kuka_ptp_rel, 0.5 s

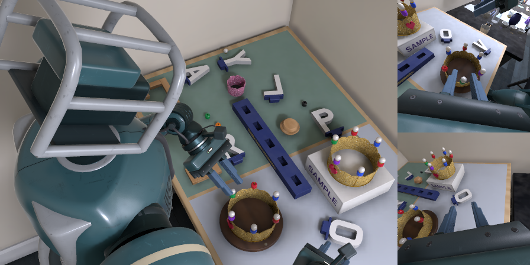R joints -5 54 -14 131 -143 48 16, 438 -219 143, 71 38 -59, 46 -89 -1, 36. L joints -11 17 -19 135 -138 74 -32, 325 39 118, 35 -71 -62, -90 -43 -1, 30. Torso joints 441. Base. Camera -2 -488 1145, 25 55 -80, 90 -43 -1

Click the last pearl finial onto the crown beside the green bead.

R: PTP_REL {A1 0.00, A2 0.04, A3 0.03, A4 0.01, A5 0.05, A6 -0.01, A7 0.00}
L: PTP_REL {A1 5.03, A2 1.10, A3 12.02, A4 -3.22, A5 2.01, A6 2.95, A7 6.66}
